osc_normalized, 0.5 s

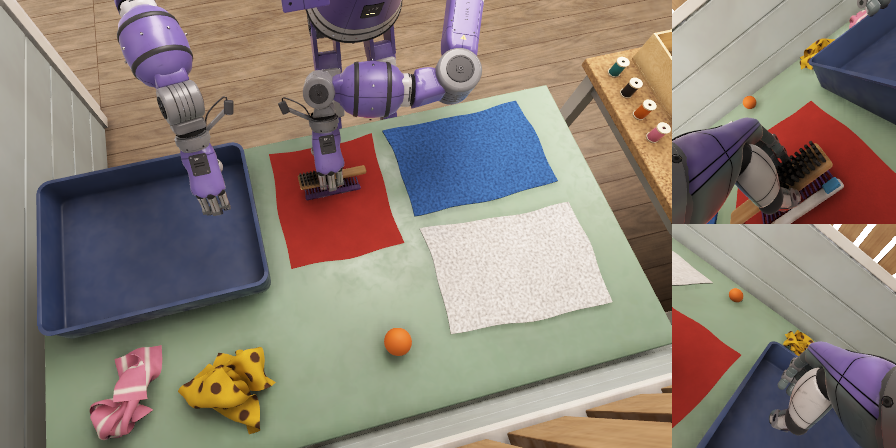R 458 -447 163, 0 0 -100, 100 1 0, 29, tips 15 24 124, 21 69 125, 4 69 125, -13 70 122. L 413 -213 68, 0 0 -100, -100 2 0, 34, tips 16 -20 124, 22 -69 126, 4 -70 125, -13 -65 121. Base. Camera 915 -310 1040, -36 9 -93, 23 97 1

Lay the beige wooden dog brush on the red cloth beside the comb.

[0.000, 0.000, 0.000, 0.000, 0.000, 0.000, 0.39, 0.000, 0.000, 0.000, 0.000, 0.000, 0.000, 0.000, 0.000, 0.000, 0.000, 0.000, 0.000, 0.046, -0.018, -0.177, 0.000, 0.000, -0.013, 0.59, 0.000, 0.000, 0.000, 0.000, 0.000, 0.000, 0.000, 0.000, 0.000, 0.000, 0.000, 0.000, 0.000, 0.000, 0.000]
